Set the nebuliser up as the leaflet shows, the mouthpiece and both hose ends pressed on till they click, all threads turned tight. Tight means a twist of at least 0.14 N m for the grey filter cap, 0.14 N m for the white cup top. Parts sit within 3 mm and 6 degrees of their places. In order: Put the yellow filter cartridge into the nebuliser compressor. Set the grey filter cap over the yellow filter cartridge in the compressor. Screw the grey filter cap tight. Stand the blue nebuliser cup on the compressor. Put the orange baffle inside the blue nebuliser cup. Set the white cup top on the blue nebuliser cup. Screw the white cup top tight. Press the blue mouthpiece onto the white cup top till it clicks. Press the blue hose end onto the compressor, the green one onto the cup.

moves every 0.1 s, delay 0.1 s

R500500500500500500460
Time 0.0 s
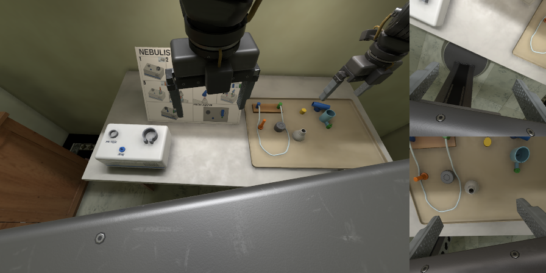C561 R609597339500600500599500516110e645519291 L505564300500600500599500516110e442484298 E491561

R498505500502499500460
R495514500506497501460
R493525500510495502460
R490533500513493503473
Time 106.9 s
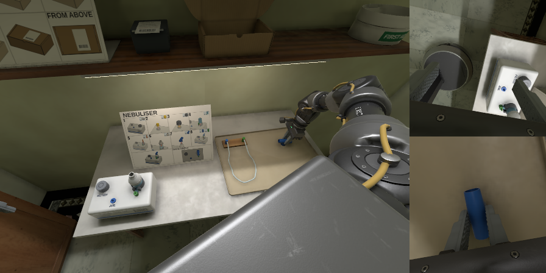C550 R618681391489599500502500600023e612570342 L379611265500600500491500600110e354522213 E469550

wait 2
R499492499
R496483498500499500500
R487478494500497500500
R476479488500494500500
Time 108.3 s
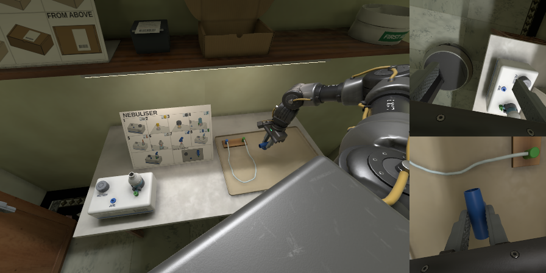C550 R575664370491600498467499595023e619559339 L379611265500600500491500600110e354522213 E469550

R437480473499483499500e474494522
R439478474500483500500e467493525
R439475475500483500500e463490526
R440472476500482499500
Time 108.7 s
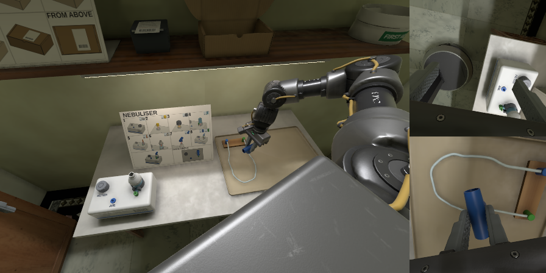C550 R550655360492600496446499584023e607556348 L379611265500600500491500600110e354522213 E469550

R442469479500481499500
R442466480500480500500
R442465482500481500500
R442465482500481499500e439477519
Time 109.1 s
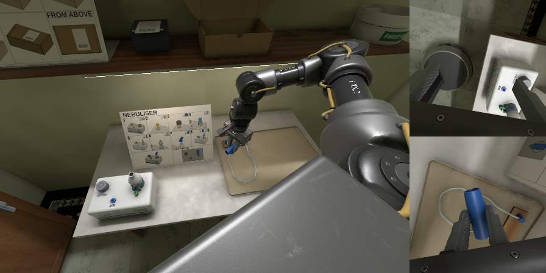C550 R527642352494600495426499567023e587550358 L379610265500600500491500600110e354522213 E469550

R441467482500481499500e434471515
R439470481500480500500e431466509
R437475480499481500500e430472504
R436481479499482500500e432480500
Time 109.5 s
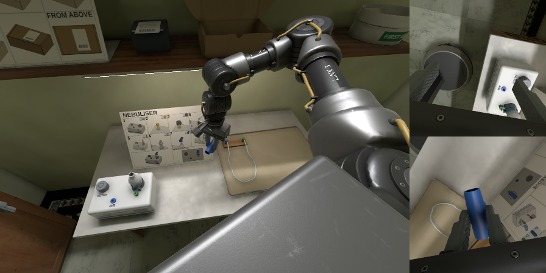C550 R503630345497600494411500545023e560539362 L379611265500600500491500600110e354522213 E469550

R435487478499483500500e432489496
R434491478500483501500e430493490
R434497478499484501500e432498486
R434502477499485501500e434501482
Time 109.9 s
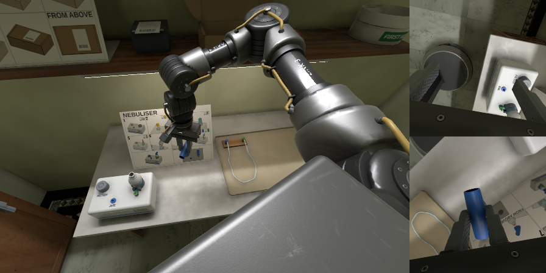C550 R480626337498600492403501526023e539536360 L379611265500600500491500600110e354522213 E469550

R438505478499486501500
R441507479499487501500
R447507481499489501500
R453507483499490501500
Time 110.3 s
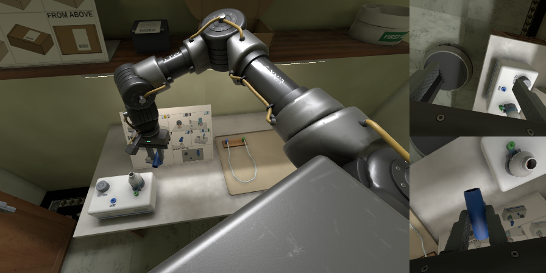C550 R454629328500599490400501506023e509538350 L379611265500600500491500600110e354522213 E469550

R459506485500491501500
R463506487500492501500
R469505489500494500500
R474505491500495500500
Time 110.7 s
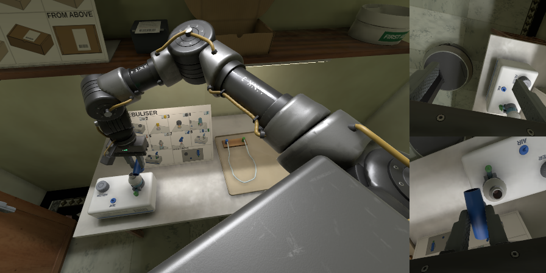C550 R438631323501599489400500494023e494540340 L379611265500600500491500600110e354522213 E469550

R481505493500496500500
R486504495500497501500
R493502498
hold
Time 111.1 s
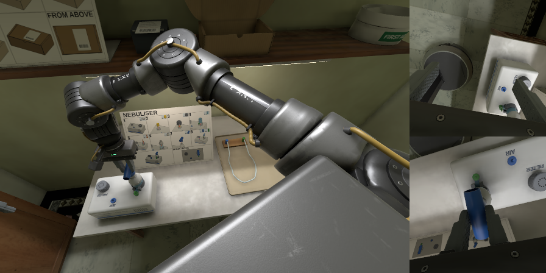C550 R432633320501599489400500490023e489542335 L379611265500600500491500600110e354522213 E469550

R500500500500500500500
hold
hold
R501500501
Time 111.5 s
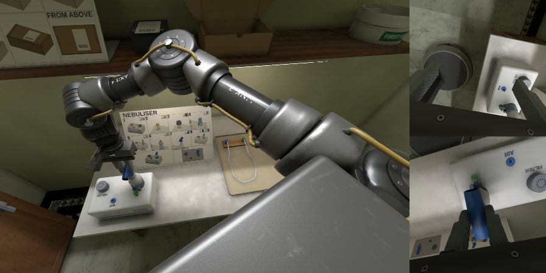C550 R432633320501599489400500490023e488542335 L379611265500600500491500600110e354522213 E469550

R501502501
R502504502
R501505501
R501505500
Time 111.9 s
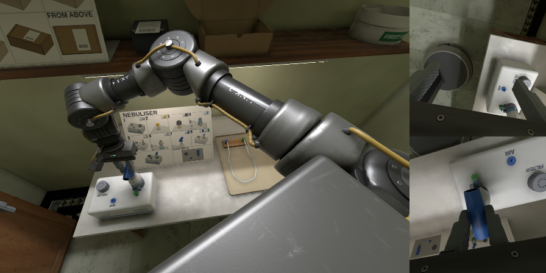C550 R432634321501599489400500490023e489542335 L379611265500600500491500600110e354522213 E469550

R500505499
R500505500
R500505500
R500506500
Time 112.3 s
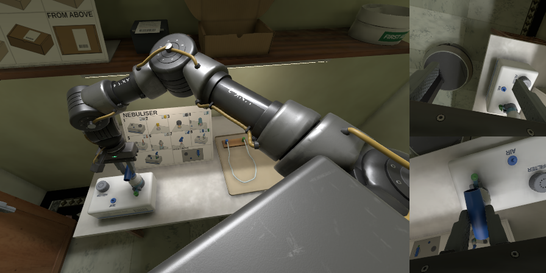C550 R432636321501599489400500490023e488544335 L379611265500600500491500600110e354522213 E469550

R500507500
R500508500
R500508500
R500509500
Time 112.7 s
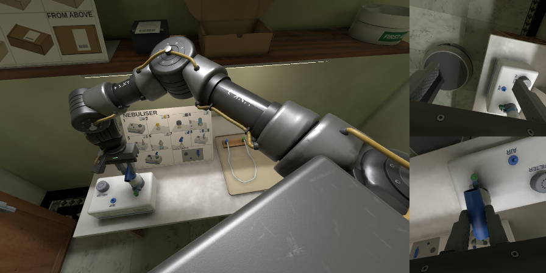C550 R432637321501599489400500490023e488545335 L379611265500600500491500600110e353522213 E469550

R500510500
R500508500
hold
hold
R499500501
